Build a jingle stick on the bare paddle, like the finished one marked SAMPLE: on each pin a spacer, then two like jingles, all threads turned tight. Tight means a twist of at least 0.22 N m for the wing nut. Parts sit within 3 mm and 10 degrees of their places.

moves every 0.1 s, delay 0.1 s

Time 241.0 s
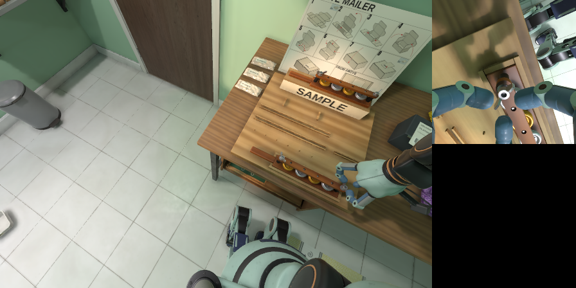C566 R598627279500600500401500484024t500480633i517510632m483510632e556501237

R499514498500510500500t500505500i496498500m504498500
R500513499500507500500
R501508500t500505500i496498500m504498500
R500504500t500504500i496498500m504498500
R500501500500504500500t500501500i496497500m504498500
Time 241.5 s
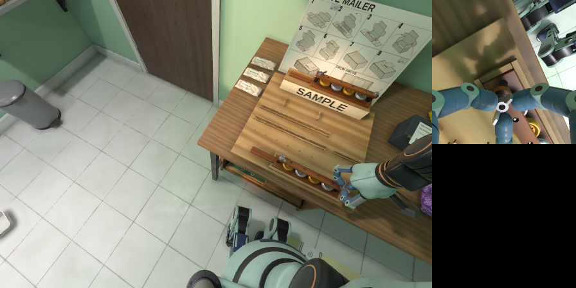C566 R598633279500600500400500494014t500486633i513508632m487508632e559502240

R500500500500523500500t500498500i496497500m504497500
R500500500500543500500i501500500m504497500
R500501501500552500500i501501500m504496500
R501501501500553500500m505495499
R501500500500554500500m505495499
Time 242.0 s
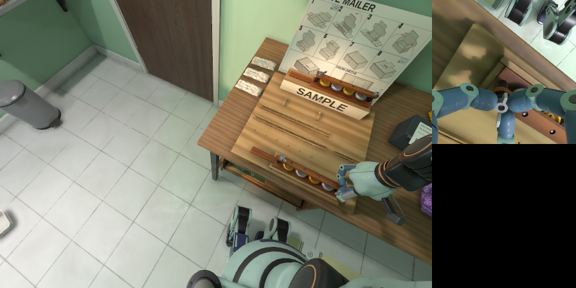C566 R597633279500600500411500545012t500484633i512506633m491508634e559502240

R501500499500555500500m505494499
R501501499500554500500t500503498i496497497m504494495
R501501499500553500500t500507496i492495494m507492491
R501501498499554500500t500509494i489494492m508490490
R500500499499553500500t500509495i492495494m507491492
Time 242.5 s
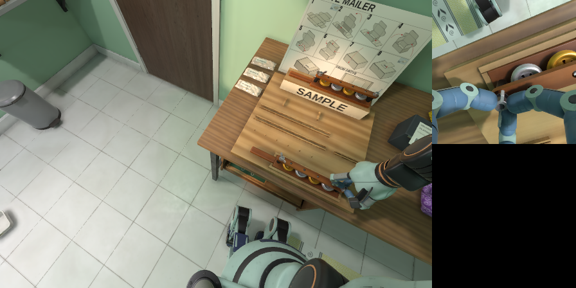C566 R598633279500600501493499600008t500484632i510506631m495507632e559502241

R500500500500553500500m507491493
R501500499500554499500i493495495
R500500499500554499500
R500500499500554500500m506490493
R500500499500554500500
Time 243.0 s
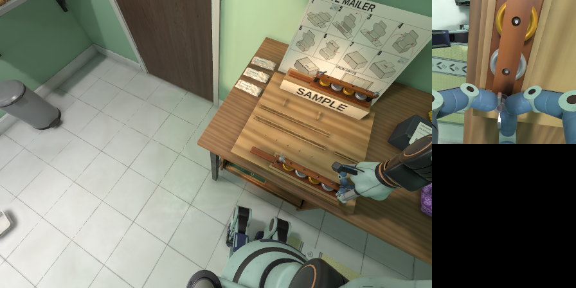C566 R598633279500600500587500549007t500485632i509505631m495507632e559502241

R500500500500553500500
R499500500500553499500
R499500499500554499500
R499500499500554500500
R499500500499553500500t500509495m506489493
